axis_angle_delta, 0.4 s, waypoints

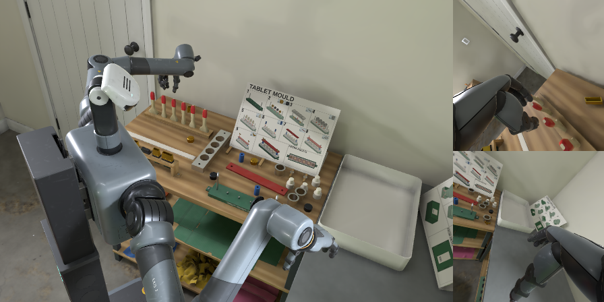R 355 -492 336, 0 0 -100, 100 0 0, 96, tips 17 -13 122, 29 106 123, 6 107 125, -18 107 121. L 520 571 192, -5 -8 -100, 32 -95 5, 34, tips 17 -21 124, 26 -72 125, 6 -72 124, -13 -40 67. Base. Camera -174 -837 1161, 45 61 -65, 83 -55 7

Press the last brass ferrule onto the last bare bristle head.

right position: 0.0 0.0 0.0
left position: 8.3 1.7 -6.0; rotation: 0.07 -0.10 -0.99 25.3; gripper: 3.5; thumb: 0.0 0.0 0.0; index: 0.0 0.0 0.0; middle: 0.0 0.0 0.0; ring: 0.0 0.0 -0.1
base: 0.0 0.0 0.0
